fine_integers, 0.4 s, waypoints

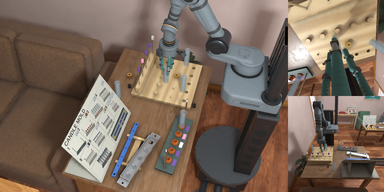R 457 -46 117, 1 0 -100, 37 -93 0, 43. Base. Camera 241 1234 1498, 16 -60 -78, -97 -25 -1
45745,-4573,11743,30834,5987,121,4328,0,0,0

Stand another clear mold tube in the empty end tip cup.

45745,-4573,11743,30832,5990,129,1925,0,-2,2
